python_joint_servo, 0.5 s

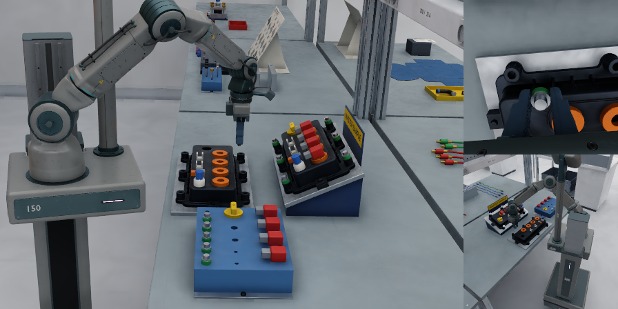R joints -77 43 36 92 -29 56 48, -53 544 106, 0 -1 -100, 97 -25 0, 20. Torso joints 556. Base. Camera 1747 -28 780, -89 27 -36, 28 96 3
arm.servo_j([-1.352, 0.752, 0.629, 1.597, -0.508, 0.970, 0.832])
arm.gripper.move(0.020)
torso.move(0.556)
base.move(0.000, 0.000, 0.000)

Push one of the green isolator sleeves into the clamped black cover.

arm.servo_j([-1.444, 0.823, 0.609, 1.494, -0.522, 0.995, 0.874])
arm.gripper.move(0.009)
